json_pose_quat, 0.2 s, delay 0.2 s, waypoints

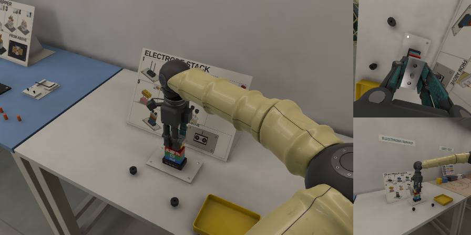R 738 -1 119, 0 0 -100, 100 8 0, 31. Base. Camera 200 -351 744, 65 41 -64, 54 -84 1
{"arm": {"position": [0.738, -0.001, 0.119], "rotation": [0.002, -0.679, -0.734, -0.001], "gripper": 0.031}, "base": [0.000, 0.000, 0.000]}

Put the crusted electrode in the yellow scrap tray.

{"arm": {"position": [0.738, -0.001, 0.161], "rotation": [0.007, -0.679, -0.734, -0.007], "gripper": 0.000}}
